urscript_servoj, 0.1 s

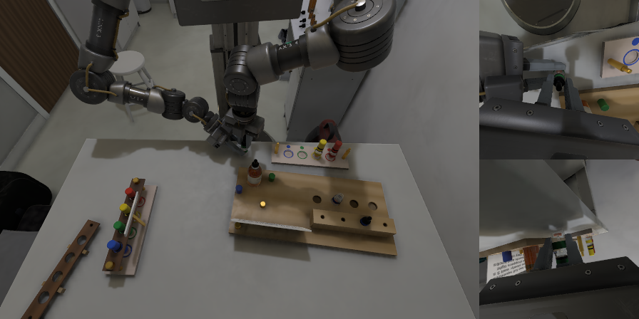R joints 27 36 -93 112 16 -30 34, 364 -17 25, 47 70 -53, -83 56 0, 23. L joints 82 -7 -117 102 -66 -13 164, 366 -13 68, 0 0 -100, 56 83 1, 20. Torso joints 789. Base. Camera 819 -66 666, -54 4 -84, 10 100 -1
servoj([0.4714, 0.6210, -1.6271, 1.9607, 0.2725, -0.5270, 0.5891]) # right
rq_move(201) # right
servoj([1.4343, -0.1243, -2.0366, 1.7729, -1.1606, -0.2231, 2.8549]) # left
rq_move(208) # left
set_torso([0.789])
set_base([0.000, 0.000, 0.0000])

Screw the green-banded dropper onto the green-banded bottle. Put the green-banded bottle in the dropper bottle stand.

servoj([0.4719, 0.6211, -1.6270, 1.9608, 0.2728, -0.5279, 0.5876]) # right
rq_move(253) # right
servoj([1.4330, -0.1246, -2.0380, 1.7693, -1.1587, -0.2214, 2.8479]) # left
rq_move(255) # left
set_base([0.000, 0.000, -0.0004])
